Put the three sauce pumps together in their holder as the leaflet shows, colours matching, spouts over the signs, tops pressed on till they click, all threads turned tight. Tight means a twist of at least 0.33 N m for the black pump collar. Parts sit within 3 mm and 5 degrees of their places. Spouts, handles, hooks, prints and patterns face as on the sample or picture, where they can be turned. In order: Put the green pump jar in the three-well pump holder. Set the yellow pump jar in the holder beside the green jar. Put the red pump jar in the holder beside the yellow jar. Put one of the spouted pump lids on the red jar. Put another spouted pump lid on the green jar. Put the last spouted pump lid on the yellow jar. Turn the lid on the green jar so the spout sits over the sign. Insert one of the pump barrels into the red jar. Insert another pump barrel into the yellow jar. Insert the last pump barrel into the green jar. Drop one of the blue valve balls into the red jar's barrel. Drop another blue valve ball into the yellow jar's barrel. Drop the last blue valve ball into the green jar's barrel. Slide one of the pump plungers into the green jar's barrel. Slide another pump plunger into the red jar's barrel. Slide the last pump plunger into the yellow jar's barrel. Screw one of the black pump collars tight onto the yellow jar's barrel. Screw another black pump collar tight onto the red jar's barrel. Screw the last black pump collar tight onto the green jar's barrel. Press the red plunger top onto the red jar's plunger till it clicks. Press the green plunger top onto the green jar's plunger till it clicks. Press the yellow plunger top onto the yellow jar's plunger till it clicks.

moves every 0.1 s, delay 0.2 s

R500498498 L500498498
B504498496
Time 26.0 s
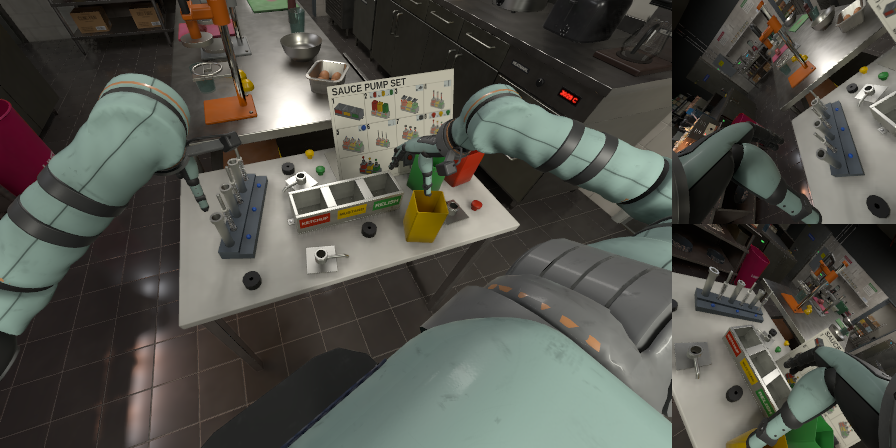C553 R541599355500600500441500581081t513490603i518589604m503590605e617564296 L442587333500600500559500419080t513510603i518411604m503410605e410573263 E464551

B513492486
B525485473
B536478461
R499503509 L499503509 B544473453
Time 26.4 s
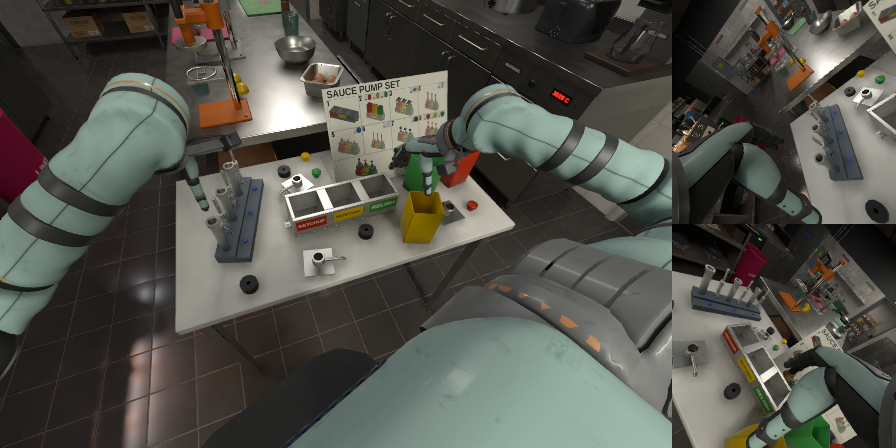C553 R541598356500600501441499581081t513490603i518589604m503590605e616565299 L442586334500600501559500419080t513510603i518411604m503410605e410573263 E464551

B549470448
B550470447
B546472450
B540475457
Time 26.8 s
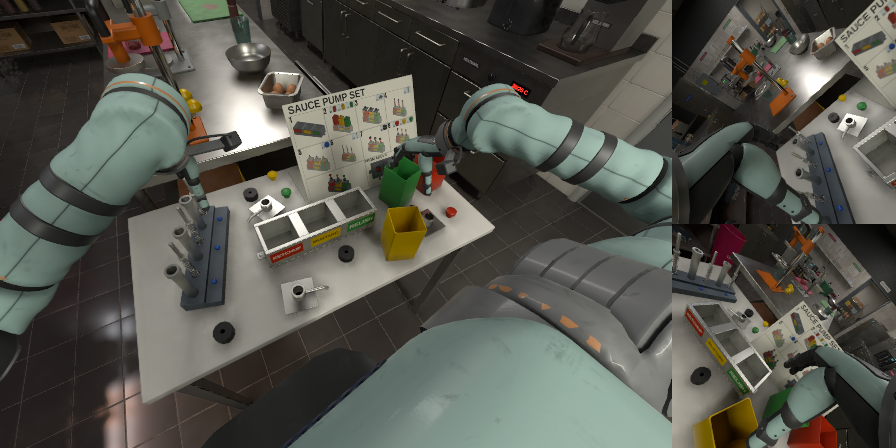C553 R542599355500600500441500581081t513490603i518589604m503590605e616564295 L442587333500600499559499419080t513510603i518411604m503410605e411573257 E464551

B531481467
B519489479
B507496492
hold
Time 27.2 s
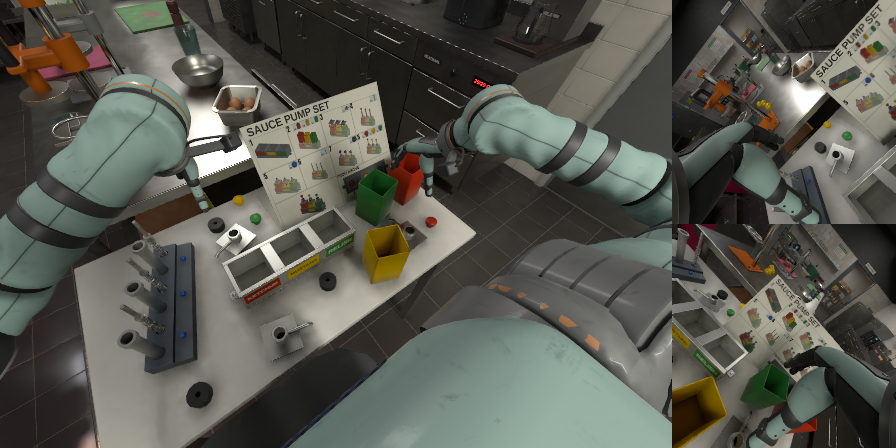C554 R542600353500600499442500581081t513490603i518589604m503590605e617565293 L442587332500600499558499419080t513510603i518411604m503410605e410573258 E464551

hold
hold
hold
hold
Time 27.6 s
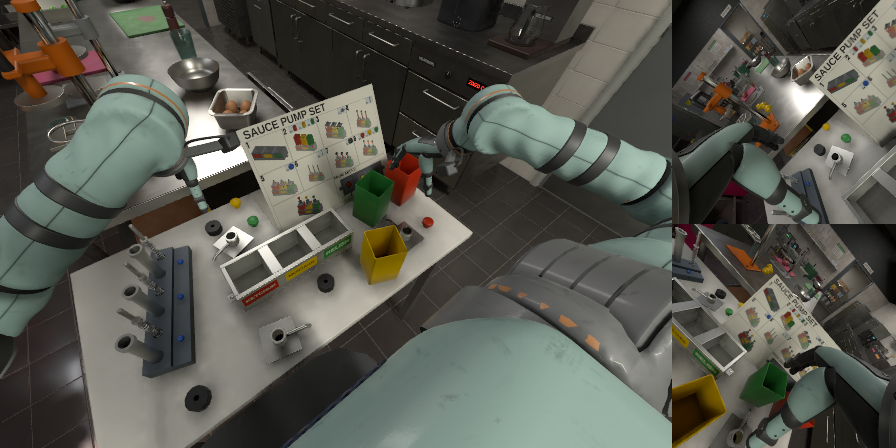C553 R541599355500600500441500581081t513490603i518589604m503590605e617565297 L442586333500600500559500419080t513510603i518411604m503410605e410573264 E464551

hold
hold
hold
hold
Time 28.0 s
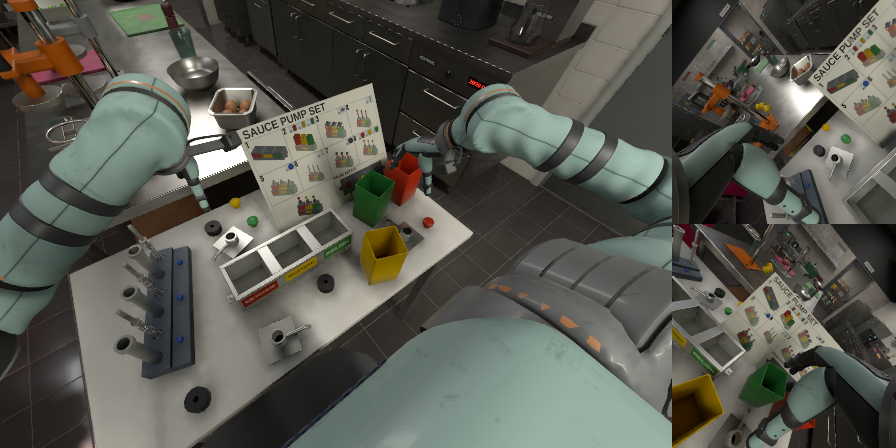C553 R541600355500600500441500581081t513490603i518589604m503590605e617564296 L442587333500600499559500419080t513510603i518411604m503410605e410573262 E464551

R500499498 L500499498
R500505500e501493501 L500505500e490489501
R500512500e502492501 L500512500e480478501
R499514499e501500501 L499515499e480474501
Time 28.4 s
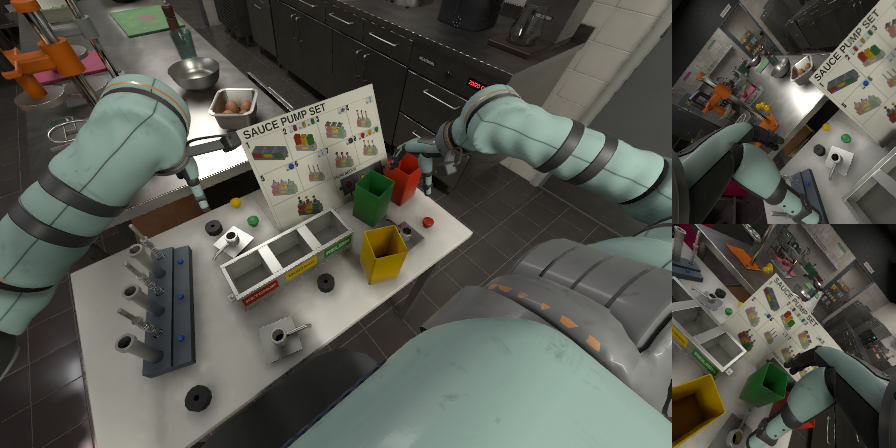C553 R541599355500600500441500581081t513490603i518589604m503590605e617564297 L442587333500600500558500419080t513510603i518411604m503410605e410573263 E464551

R499509498e500502500 L499509498e484468501
Re500499500 Le491466500
hold
hold
